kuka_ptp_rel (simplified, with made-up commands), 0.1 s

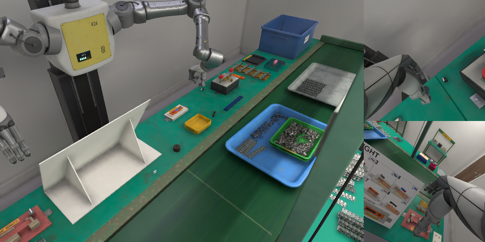R joints 9 134 -28 129 90 -20 43, 493 -501 1050, 0 0 -100, 100 0 0, 104, tips 9 -10 133, 25 112 135, 7 113 135, -11 113 131. L joints 70 76 -88 111 112 -95 -140, 447 412 823, -3 0 -100, 99 -11 -3, 12, tips 16 -30 122, 18 -71 124, 7 -47 80, -11 -43 72. Torso joints 666. Base. Camera 1194 -587 1552, -51 59 -62, 76 65 0

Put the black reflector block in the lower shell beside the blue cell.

L: PTP_REL {A1 -0.77, A2 0.26, A3 -0.15, A4 -0.61, A5 -0.74, A6 0.30, A7 -1.05}
L: GRIP(12.8)
